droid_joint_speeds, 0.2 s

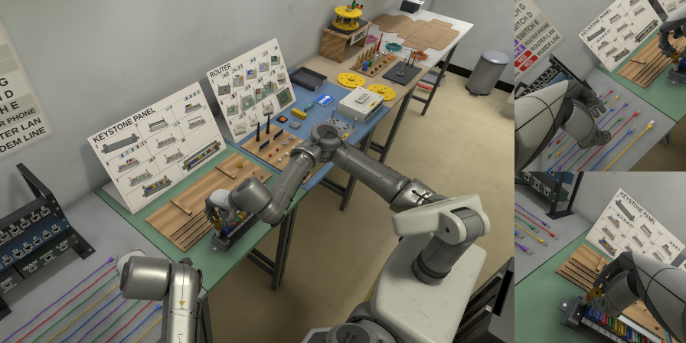R joints 93 27 -74 110 56 -95 101, 609 102 108, 4 1 -100, 100 0 4, 16, tips 16 33 134, 26 67 135, 6 65 134, -12 47 60. L joints 69 101 -51 126 90 -63 37, 562 397 191, -1 0 -100, -98 20 0, 36, tips 14 -25 134, 26 -77 135, 7 -77 136, -11 -43 71. Torso joints 584. Base. Camera 122 562 995, 43 -57 -71, -77 -64 5

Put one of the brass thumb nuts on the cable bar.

[-0.01, -0.01, -0.01, 0.00, -0.01, 0.01, 0.00, 0.99, 0.000, 0.000, 0.000, 0.000, 0.000, 0.000, 0.000, 0.000, 0.000, 0.000, 0.000, 0.000, 0.00, 0.00, 0.00, 0.00, 0.00, 0.00, 0.00, 0.65, 0.000, 0.000, 0.000, 0.000, 0.000, 0.000, 0.000, 0.000, 0.000, 0.000, 0.000, 0.000, 0.000, 0.000, 0.000, 0.00]
